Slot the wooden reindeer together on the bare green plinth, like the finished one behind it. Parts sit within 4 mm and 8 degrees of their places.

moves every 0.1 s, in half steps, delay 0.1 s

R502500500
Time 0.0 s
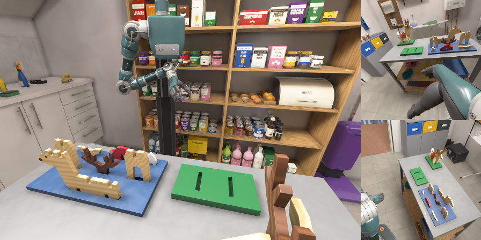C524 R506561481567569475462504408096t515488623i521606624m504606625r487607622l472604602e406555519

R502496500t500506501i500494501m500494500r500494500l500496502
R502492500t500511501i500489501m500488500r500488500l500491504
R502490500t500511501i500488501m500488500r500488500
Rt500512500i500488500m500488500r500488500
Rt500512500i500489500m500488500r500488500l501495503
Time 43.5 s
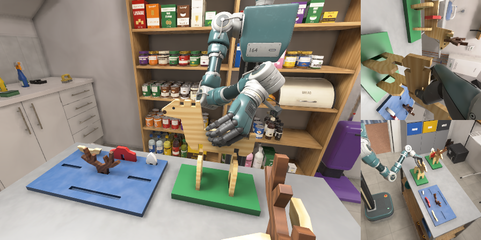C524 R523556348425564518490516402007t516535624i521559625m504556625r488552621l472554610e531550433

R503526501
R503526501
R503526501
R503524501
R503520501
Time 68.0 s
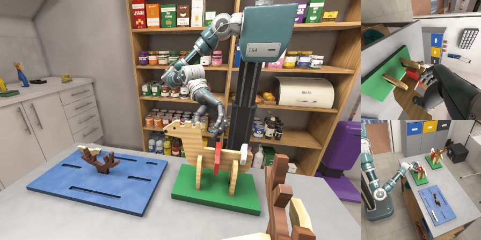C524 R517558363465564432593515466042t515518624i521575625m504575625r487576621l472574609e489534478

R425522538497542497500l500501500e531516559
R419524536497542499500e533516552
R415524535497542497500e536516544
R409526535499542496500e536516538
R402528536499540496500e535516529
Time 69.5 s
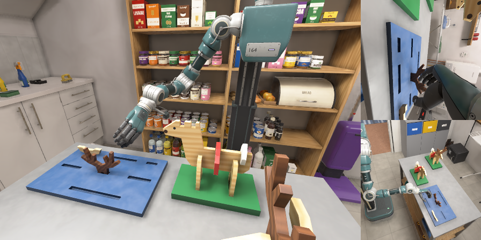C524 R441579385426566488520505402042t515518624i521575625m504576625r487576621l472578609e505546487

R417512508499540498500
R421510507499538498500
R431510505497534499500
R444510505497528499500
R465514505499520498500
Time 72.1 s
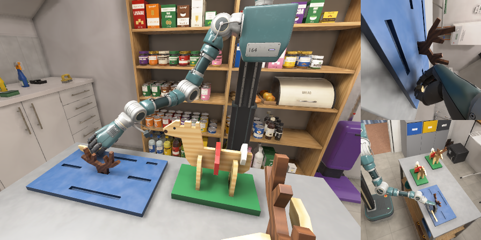C524 R414594389430569518477502403011t515533624i521560625m504557626r487556622l472557609e509550463

Rt500501500i500499500m500498499
Rt500508498i500497499m500496499
Rt501515495i500494497m501494498
Rt502518493i500491496m501494497
R501500504m501493497
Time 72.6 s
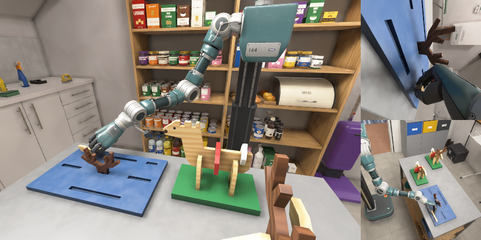C524 R414594389430569518477502403008t515535624i521558625m504557626r487551622l473553609e509550463

Rt501517495i499490497m500492497
Rt501516495
hold
hold
R501478502e497500499
R505454502500498500500e494498507
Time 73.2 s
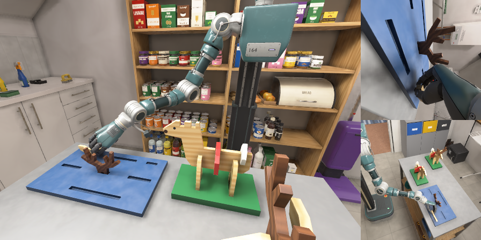C524 R414594389429569518477502403007t515535624i521558626m504557626r487551622l473553609e509550463

R518430497500492500500
R538418494501486502500
R560414488501476502500
R575416484502468499500
R585420482502464499500
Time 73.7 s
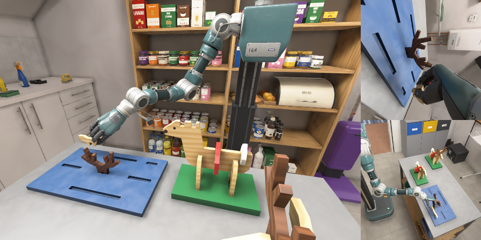C524 R421578388428568511486502401007t516535624i521558626m504556626r487551622l473553609e507549471

R586422479502464499500
R589426481502462499500e476480537
R590426478501462497500
R593432479501460497500
R595434478499460498500
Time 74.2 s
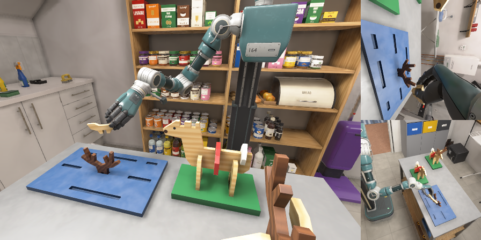C524 R442559382428569489518504402007t516535624i521558626m504556626r487551622l473553609e502545482

R595440478500460500500
R596444476500460500500
R596452476502460499500e471476498
R594456477501460497500e474480493
R590460478501458497500e474480489
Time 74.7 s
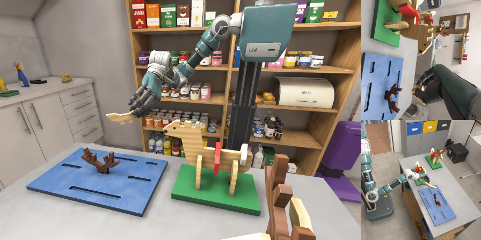C524 R466545375437570467551505414007t516535624i521558626m504556626r487551622l473553609e494538485

R585464480500458500500
R580468480500460500500
R578472480500460500500
R574474482501460497500
R571476483501458497500
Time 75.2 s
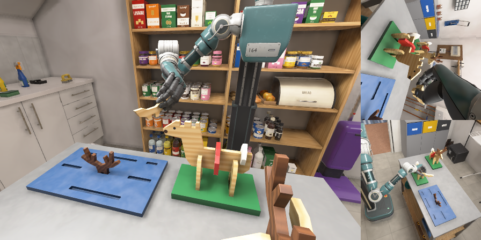C524 R487537369452570448577505437007t516535624i521558626m504556626r487551622l473553609e488533481

R569478484502460499500e485488467
R566480483500460500500
R563482484499464498500
R553486486501468497500
R539500491502476499500
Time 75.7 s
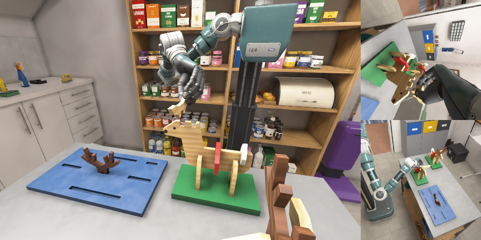C524 R505532364473571435594505466007t516535624i521558626m504556626r487551622l473553609e484530472

R526512494500484500500
R514516499
R507510502
R503506503
hold
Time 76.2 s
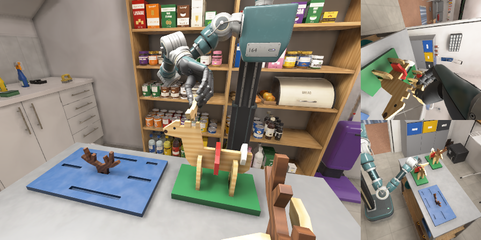C524 R511534362482572433598504478007t516535624i521558626m504556626r487551622l473553609e484530469

hold
hold
R503498501
hold
R504498499
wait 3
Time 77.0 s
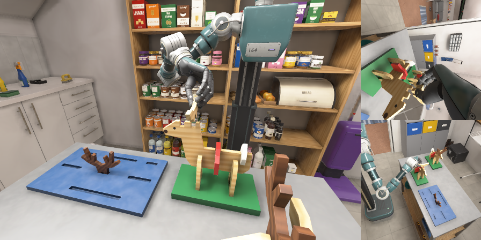C524 R511535362482572433597504478007t516535624i521558626m504556626r487551622l473553609e485531469

R503500503499498503500
R503504503498496505500
R503506503497494508500
R505506502497496508500m501492496
R505504502497496508500
R504506500498496505500
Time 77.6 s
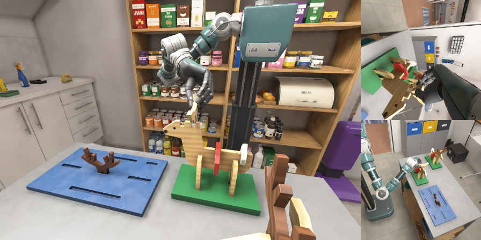C524 R511536362481570431598508481007t516535624i521558626m504556626r487551622l473553609e485530470

R503508501498496505500
R503512501498498505500
R503516503
R503520503
R503522501
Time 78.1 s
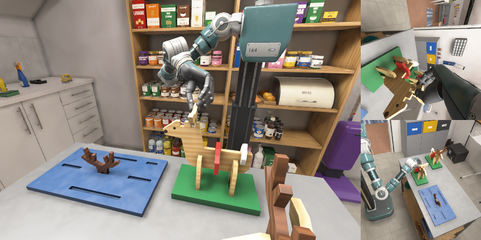C524 R511538362480568429598512483007t516535624i521558626m504556626r487551622l473553609e485531471

R503522501
R503520501
R503518501
R503512501
R504506500
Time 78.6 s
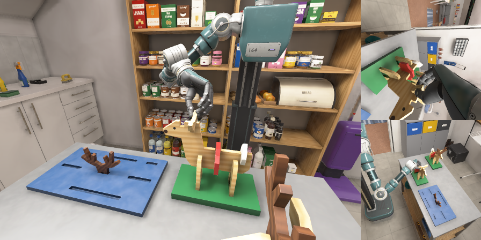C524 R511544362480568429598512483007t516535624i521558626m504556626r487551622l473553609e486532473

hold
R503500501
hold
hold
R503498501t500508498i500495498m500496498
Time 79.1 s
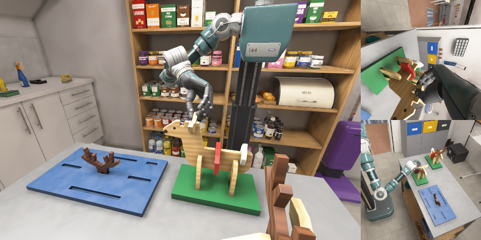C524 R511545362480568429598512483007t516535624i521558626m504556626r487551622l473553609e487533473

R503496501t501500500i500499500m500499500
Rt500499500i500501500m500501500r500501500l500501500
R503492503t500499500i500502500m500502500r500502500l500502500
R503478503t500499500i500503500m500503500r500503500l500503500e498498494
R503460501t500498500i500503500m500503500r500504500l500504500e493494488
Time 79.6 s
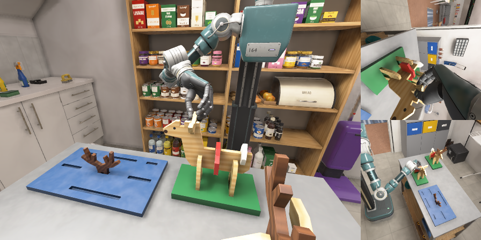C524 R511544362480568429598512483011t516533625i521559626m504558626r487552622l473554609e486532473

R491450499498508501500t500492500i500508500m500509500r500508499l499512500
R476452499498520501500t499488500i500512500m500514499r500519500l499517500
R461468500497532499500t499487500i500512500m500514499r500516500l500515501
R453484501497538499500l500512500
R449498501497540499500r500507500l501507500
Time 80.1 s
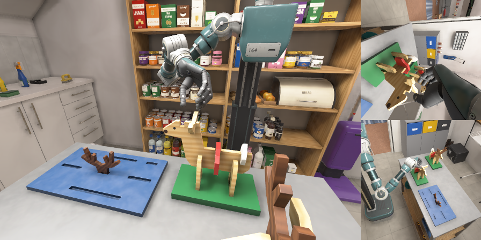C524 R506534362471567432595511471034t515522625i521572626m504571626r487569621l472571609e485530472

R445502498497542499500
R445506498497542499500e517518506
R444510498497542499500e520522503
R444518498496540501500e524526501
R441524497496540501500
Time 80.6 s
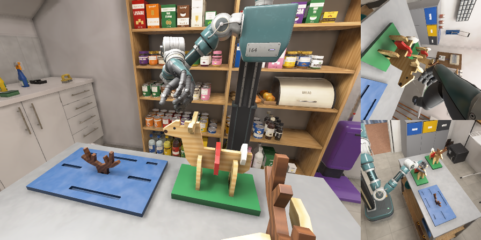C524 R491535362450566444579509440042t515518625i521575626m504575625r487576621l473578609e488534474

R441534497498540501500
R439542498497542499500
R437550497497542499500
R437554497496542500500
R437554497496540501500
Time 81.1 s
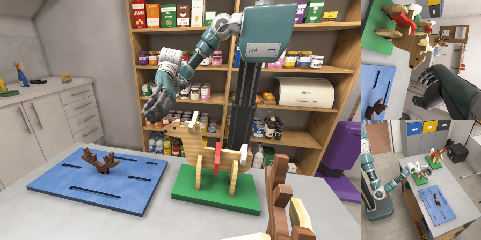C524 R474545362434566464553507415042t515518625i521575626m504575625r487576621l473578609e495541472

R439554498498540501500
R438548496498542501500e544528464
R440544495497542499500e545526457
R442542495496540500500
R445538496496540501500
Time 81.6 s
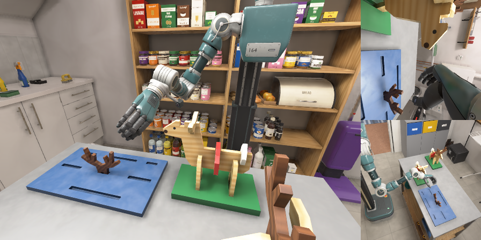C524 R457558362425565488520505402042t515518625i521575626m504575625r487576621l473578609e506548465

R447536495498540501500
R449532496498538501500
R455530496497534499500
R463526497498528501500
R478522498498518501500
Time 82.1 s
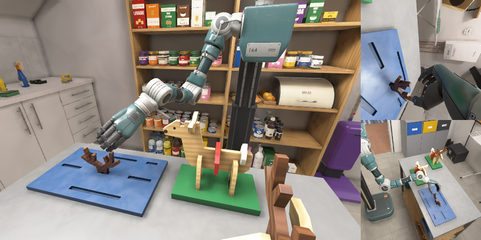C524 R443567361426566512486503401042t515518625i521575626m504575625r487576621l473578609e513551452

R491522499498508501500
R498514501
R501506502
hold
hold
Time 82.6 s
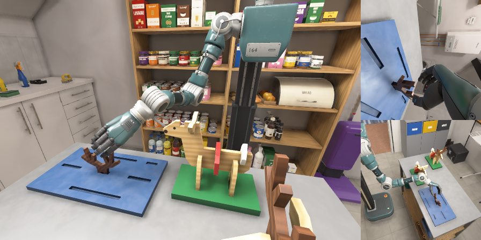C524 R439572361427566518478502402042t515518625i521575626m504575625r487576621l473578609e515550449

hold
R505512502501502502500t500508500i500494500m500495500r500495500l500497500
R505528502501502504500
R505538502503502503500i500494500m500495500r500495500l500496500
R503536501t500506500i500493500m500495500r500495500l500496500
R503536501t500505500i500493500m500495500r500495500l500496500
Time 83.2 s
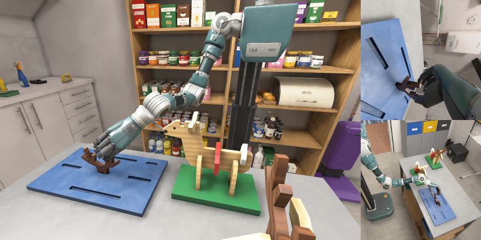C524 R440577361426564519477502403030t515525625i521569626m504571625r487571621l473575609e516551449

R503536501t500505500i500493500m500495500r500495500l500496500
R503532501t500505500i500493500m500495500r500495500l500495500
R503528501t500505500i500493500m500495500r500495500l500495500
R503520501t500505500i500493500m500495500r500495500l500495500
R503510503t500506500i500493500m500494500r500495500l500495500
